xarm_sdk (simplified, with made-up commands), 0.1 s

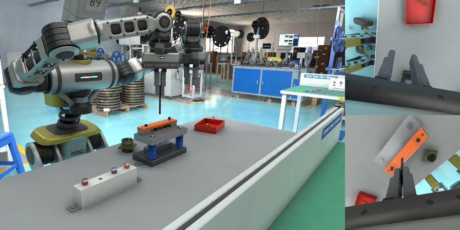R 457 39 1017, 0 0 -100, -58 -82 0, 5. L 375 310 1021, 0 0 -100, 100 -1 0, 30. Base. Camera 1032 -566 1143, -63 74 -24, 75 66 2
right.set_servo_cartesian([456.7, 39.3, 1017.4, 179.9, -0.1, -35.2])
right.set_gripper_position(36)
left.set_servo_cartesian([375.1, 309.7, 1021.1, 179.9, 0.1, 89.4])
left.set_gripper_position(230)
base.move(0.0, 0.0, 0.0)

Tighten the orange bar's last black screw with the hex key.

right.set_servo_cartesian([456.5, 55.2, 1018.4, 179.9, -0.1, -7.2])
right.set_gripper_position(0)
left.set_servo_cartesian([375.2, 309.9, 1021.0, 180.0, 0.1, 89.4])
